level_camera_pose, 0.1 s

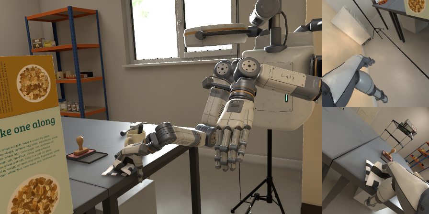R -145 398 937, -25 95 16, -84 -30 45, 92, tips 15 -6 124, 21 101 125, 4 101 126, -12 100 122, -27 96 106. L 150 245 642, 0 100 0, 54 0 84, 96, tips 15 12 123, 21 -106 124, 4 -106 125, -13 -107 122, -28 -104 102. Camera 1136, -1 17 98, 100 7 0
R464600484475595516416470545092t500500500i500500500m500500500r500500500l500500500 L538561410500600500554500584096t500500500i500500500m500500500r500500500l500500500

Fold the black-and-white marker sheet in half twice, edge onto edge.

R464600484472594518417467544090i500498500m500498500l499503498
